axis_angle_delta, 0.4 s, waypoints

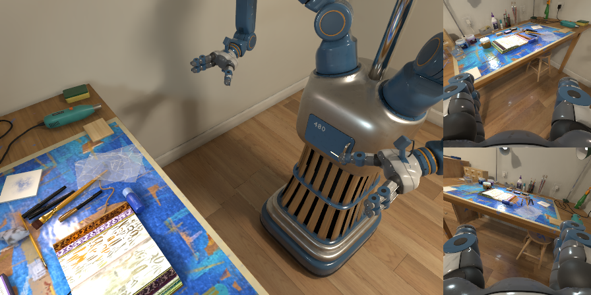R 379 -386 172, 95 28 -15, 30 -95 12, 115, tips 0 -72 116, 15 70 117, -15 70 117. L 424 223 197, 79 -51 -34, -55 -83 -4, 115, tips 0 72 116, 15 -71 117, -15 -71 117. Camera 900 357 718, -42 -56 -71, -78 62 -3

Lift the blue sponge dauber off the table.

right position: 0.0 0.0 -9.0
left position: 0.0 0.0 -9.1
